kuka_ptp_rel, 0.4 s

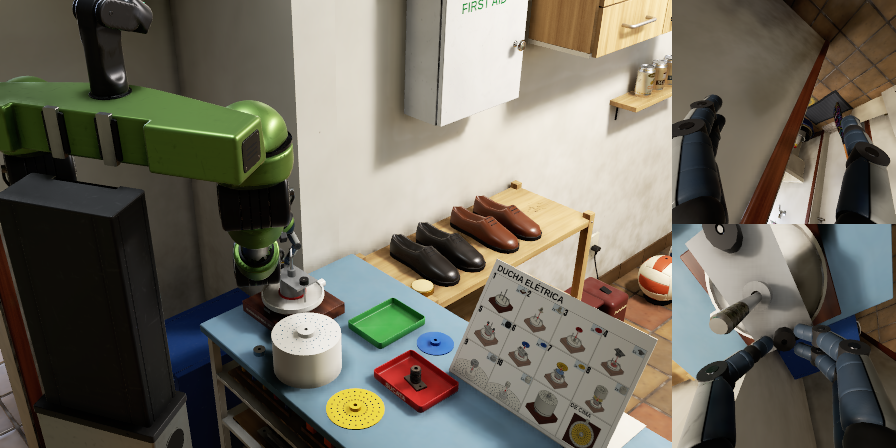R joints -28 35 62 -38 -88 -104, 645 3 1002, -2 1 -100, -64 77 1, 22, tips 0 -21 144, 12 19 146, -12 18 146. L joints 41 36 77 -30 -114 -46, 532 686 1112, 33 34 -88, -94 6 -33, 126, tips 0 75 145, 12 -74 147, -12 -74 147. Torso joints 772. Base. Camera -994 -765 2129, 82 30 -49, 34 -94 -2

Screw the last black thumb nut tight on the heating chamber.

R: PTP_REL {A1 3.79, A2 -5.52, A3 8.94, A4 23.01, A5 16.11, A6 -44.32}
R: GRIP(19.5)
R: SET_thumb({thumb_x 0.0, thumb_y 2.4, thumb_z 1.1})
R: SET_index({index_x 0.0, index_y -3.6, index_z 1.0})
R: SET_middle({middle_x 0.0, middle_y -2.6, middle_z 1.0})
L: PTP_REL {A1 -0.01, A2 0.05, A3 -0.13, A4 0.01, A5 0.05, A6 0.04}
